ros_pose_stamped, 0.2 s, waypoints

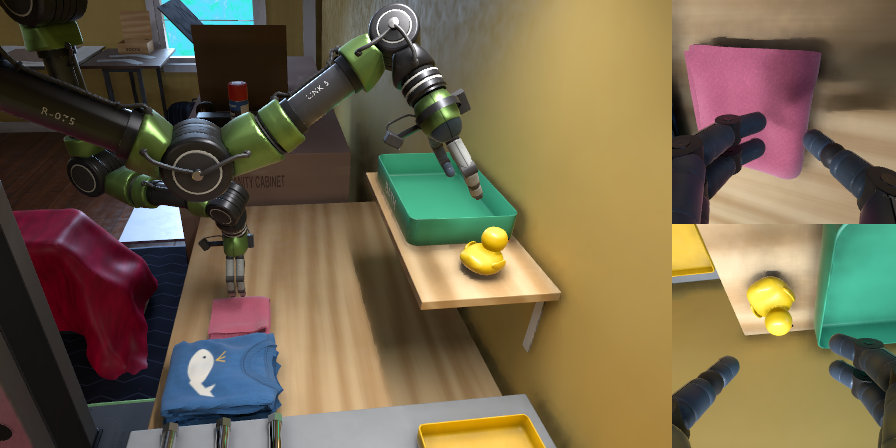R 816 -211 471, 50 0 -86, 0 100 0, 70, tips 0 -44 145, 12 43 147, -12 43 147. L 417 60 63, 0 -28 -96, 6 96 -28, 29, tips 0 24 146, 12 -22 147, -12 -22 147. Base. Camera 525 -840 776, 12 85 -51, 99 -13 2
right_pose: {position: {x: 0.8164, y: -0.2110, z: 0.4709}, orientation: {x: 0.000, y: 0.966, z: 0.000, w: 0.260}}
right_gripper: {position: 0.0704}
right_thumb: {thumb_x: 0.0000, thumb_y: -0.0444, thumb_z: 0.1455}
right_index: {index_x: 0.0115, index_y: 0.0430, index_z: 0.1467}
right_middle: {middle_x: -0.0115, middle_y: 0.0432, middle_z: 0.1466}
left_pose: {position: {x: 0.4166, y: 0.0601, z: 0.0626}, orientation: {x: 0.028, y: 0.990, z: -0.141, w: 0.002}}
left_gripper: {position: 0.0287}
left_thumb: {thumb_x: 0.0000, thumb_y: 0.0237, thumb_z: 0.1459}
left_index: {index_x: 0.0115, index_y: -0.0222, index_z: 0.1467}
left_middle: {middle_x: -0.0115, middle_y: -0.0218, middle_z: 0.1466}
base: {forward: 0.0000, left: 0.0000, turn_left: 0.000}

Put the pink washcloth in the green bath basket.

right_pose: {position: {x: 0.8164, y: -0.2111, z: 0.4709}, orientation: {x: 0.000, y: 0.966, z: 0.000, w: 0.260}}
right_thumb: {thumb_x: 0.0000, thumb_y: -0.0440, thumb_z: 0.1454}
right_index: {index_x: 0.0115, index_y: 0.0431, index_z: 0.1474}
right_middle: {middle_x: -0.0115, middle_y: 0.0432, middle_z: 0.1473}
left_pose: {position: {x: 0.4166, y: 0.0659, z: 0.0430}, orientation: {x: 0.027, y: 0.989, z: -0.148, w: 0.006}}
left_gripper: {position: 0.0279}
left_thumb: {thumb_x: 0.0000, thumb_y: 0.0227, thumb_z: 0.1451}
left_index: {index_x: 0.0115, index_y: -0.0232, index_z: 0.1468}
left_middle: {middle_x: -0.0115, middle_y: -0.0215, middle_z: 0.1466}
